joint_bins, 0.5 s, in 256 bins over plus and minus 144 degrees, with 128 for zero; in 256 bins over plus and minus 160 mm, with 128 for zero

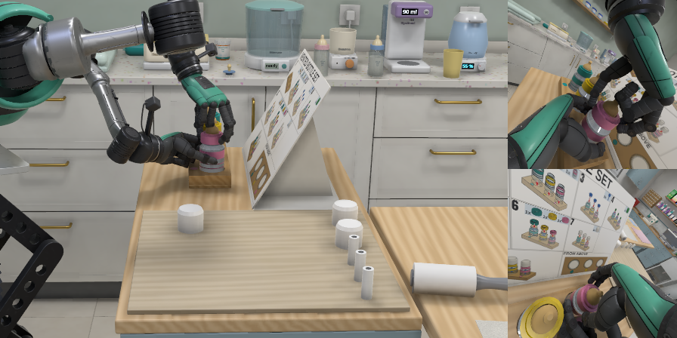R joints 109 35 -113 104 77 -103 142, 476 -191 112, 0 0 -100, 23 -97 0, 51, tips 10 13 124, 25 79 125, 7 80 125, -10 43 56, -22 42 51. L joints 82 -17 -118 81 -164 100 17, 470 -191 65, 80 -48 -36, -52 -85 0, 56, tips 14 -13 124, 25 -83 126, 7 -85 126, -10 -43 56, -22 -42 51. Torso joints 313. Base. Camera -542 -1703 642, 57 76 -32, 80 -59 2

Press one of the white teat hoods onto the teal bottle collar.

137 131 126 130 132 127 124 192 131 122 128 127 135 128 128 135 128 128 126 133 128 126 133 130 131 129 139 129 135 130 176 129 131 128 127 127 128 128 127 127 128 130 134 129 130 132 128 128 128 128
